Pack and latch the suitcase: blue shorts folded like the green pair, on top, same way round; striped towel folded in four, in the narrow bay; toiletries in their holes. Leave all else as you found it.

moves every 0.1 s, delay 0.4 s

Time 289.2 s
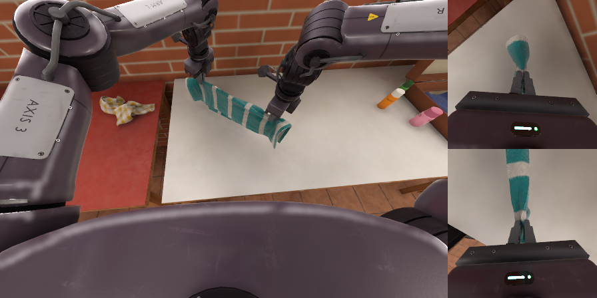C562 R547605341500598518558486580008e604513288 L479605390492597525558485580004e448531308

R518503515501494498500 L509503497501493498500
R513501511501495499500 L506502497501495498500
R508500507501497499500e502507502 L503501497501496499500
R504500503501499499500
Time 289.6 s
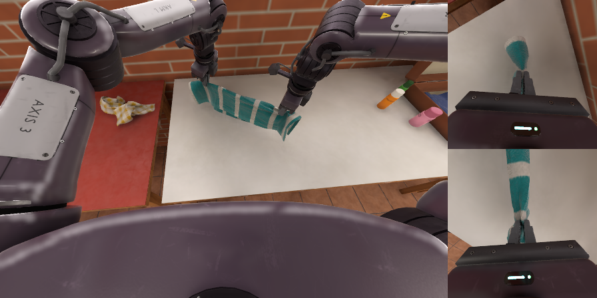C562 R559607350500598521544481588007e609517286 L484606388491596526546481587004e451531308

hold
hold
hold
hold
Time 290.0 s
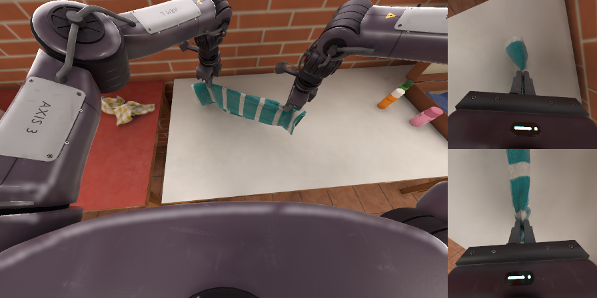C562 R563608354500598522540480589007e610519285 L486607388491596526540479589004e452531308

hold
hold
hold
hold
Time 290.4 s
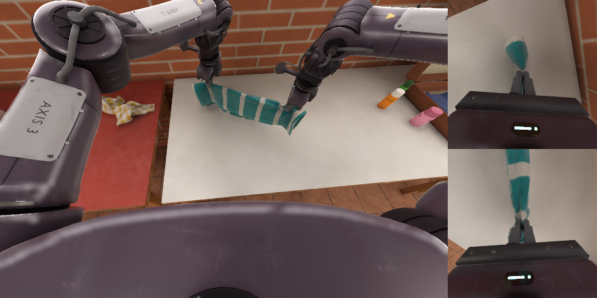C562 R563608354500598522540480589007e610519285 L486607388491596526540479589004e452531308

hold
hold
hold
hold
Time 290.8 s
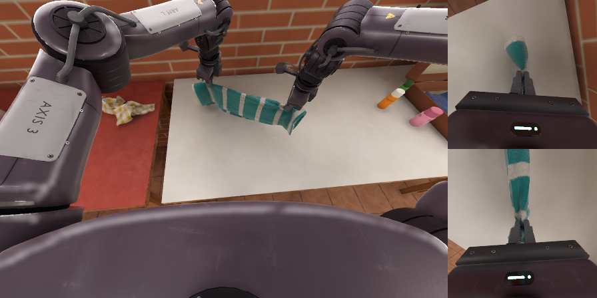C562 R563608354500598522540480589007e610519285 L486607388491596526540479589004e452531308

hold
hold
hold
hold
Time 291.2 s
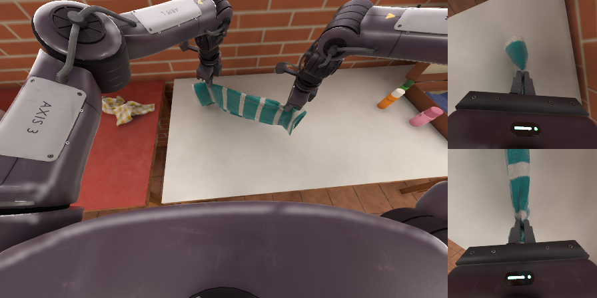C562 R563608354500598522540480589007e610519285 L486607388491596526540479589004e452531308

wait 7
R498504497 L498505497
R497509495501499499500 L496511495501500499500
R496515492502500499500e503511503 L495518493502499499500
R495518490503500499500e505517504 L493520491503499499500
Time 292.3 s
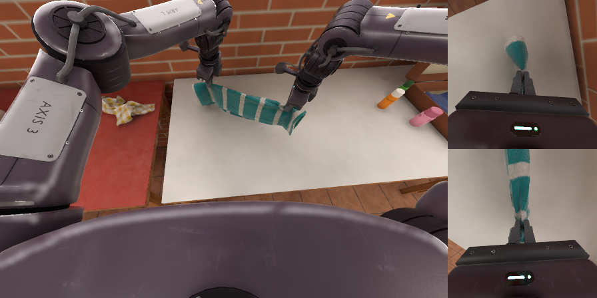C562 R563608354500598522540480589007e610519285 L486607388491596526540479589004e452531308

R495519488503500498500e505515503 L493520488503499499500
R494517486503500498500e503514503 L492518486502500498500
R492516483502500499500e503515503 L491517483502500499500
R491515481502500499500 L491515482502499499500
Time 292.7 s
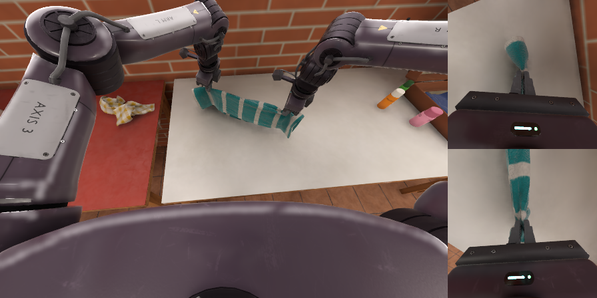C562 R562613352501597524540478589007e611522286 L485613386492596528540477589004e448533308

R492514480502500499500 L490514480502499499500
R492514479502500499500 L490514479502500499500
R490513479502500499500 L490513478502500499500
R490512478502500499500 L489513477502500499500
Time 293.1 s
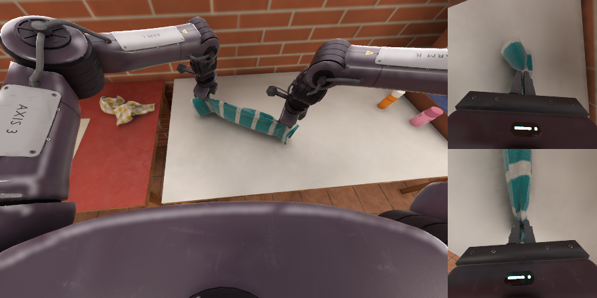C562 R559621346503596527539474588007e614529286 L482621380493595531540474588004e437535308

R491512478502500499500 L489513478502500499500
R491513479502500499500 L490513479502500499500
R491513479502500498500 L490512479502499499500e485503495
R491512479502500498500 L490512479503500499500
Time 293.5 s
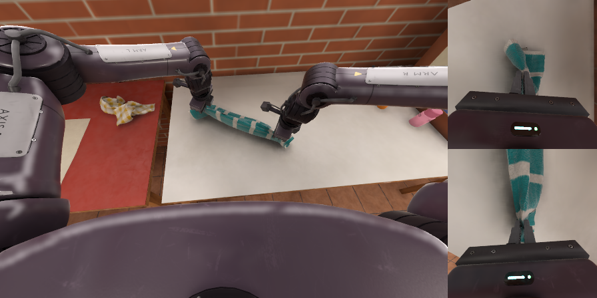C562 R555627337504595530539471587007e614531287 L479628371494594534539471587004e427537307

R491511479502499499500 L490512480503500499500
R491511479503500499500 L490512479502500499500
R490510478503500498500 L490510479502500499500
R490509478502500498500 L490509478503500499500
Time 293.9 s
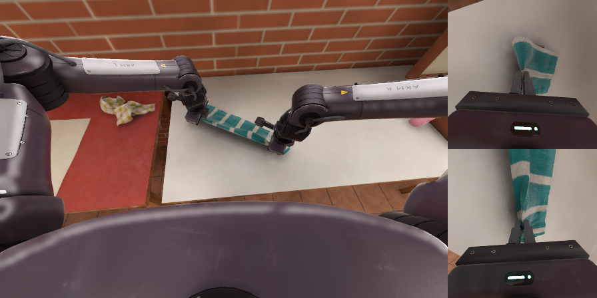C562 R551633328505594533538467586007e612534290 L475633362496593537538467586004e419539304

R490509477501500499500e483504515 L489509477
R491508477e483504514 L490508478
R491506479e483504513 L491506480
R492504482 L492504482
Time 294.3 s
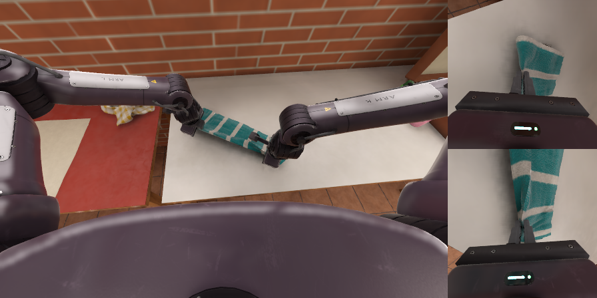C561 R547638319507593537537463585007e608536295 L471639354497591540538464585004e411541301

R494503485 L493502486
R496501490 L495501490
hold
R500500498 L499500498
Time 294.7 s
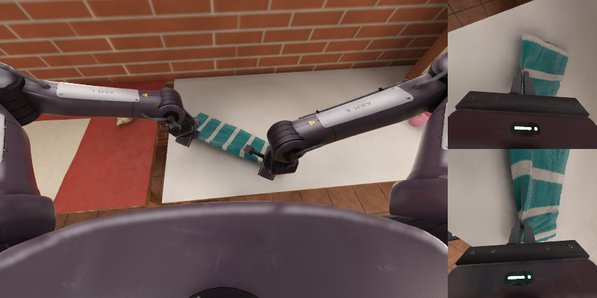C561 R543642309507593537537463585007e598539303 L466642344497591541538463585004e405543298

hold
hold
R500499498501500500513 L500499499500499499516
hold
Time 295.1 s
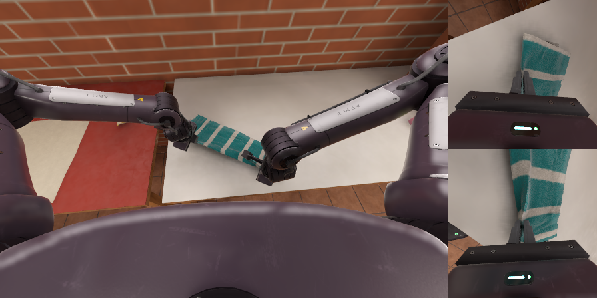C561 R542642307507592537537463585007e596539305 L465642341497591541538463585004e403543297

L500499499501500500500
Le503497502
hold
hold
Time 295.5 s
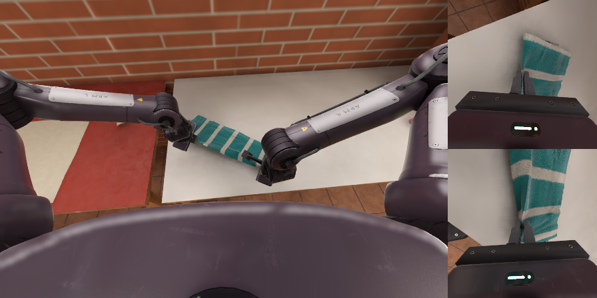C561 R542642307507592538537462585007e596539305 L465643341498591541537463585004e403543296

R500499500500500500516 L500500499500500500516
hold
hold
hold
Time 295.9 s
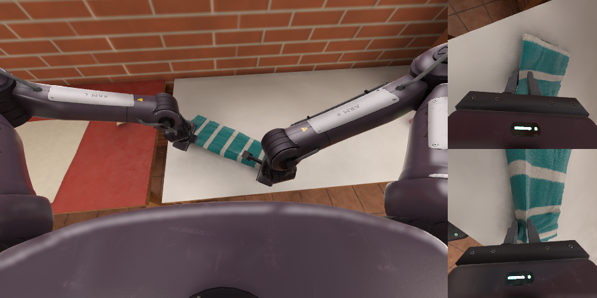C561 R542642307507592538537462585020e596539305 L465642341498591542538462585020e403542297

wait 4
R499499498500500500504 L500498499500500500504
R499494496499500500500 L500492498499500500500
R499487495498500501511 L499485496498500500510
R498480496498502502500 L498479494497501501500
R497476497497505503507 L496476494496502501506
